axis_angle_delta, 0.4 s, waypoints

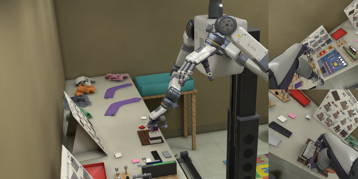R 354 -84 77, 0 0 -100, 100 1 0, 26, tips 16 19 106, 16 75 107, 7 43 75, -10 40 66, -21 39 60. L 311 451 537, 0 0 -100, -100 0 0, 96, tips 15 12 123, 21 -106 124, 4 -106 125, -13 -107 122, -28 -104 102. Base. Camera 715 1605 948, -14 -93 -34, -98 17 -7

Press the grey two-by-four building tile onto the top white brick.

right position: -1.0 13.4 -4.6; rotation: 0.01 -0.07 1.00 4.9; gripper: 2.5; thumb: 0.0 0.0 0.0; index: 0.0 0.0 0.1; middle: 0.0 0.0 0.0; ring: 0.0 0.0 -0.1; little: 0.0 0.0 0.0
left position: 0.0 0.0 0.0
base: 0.0 0.0 0.0
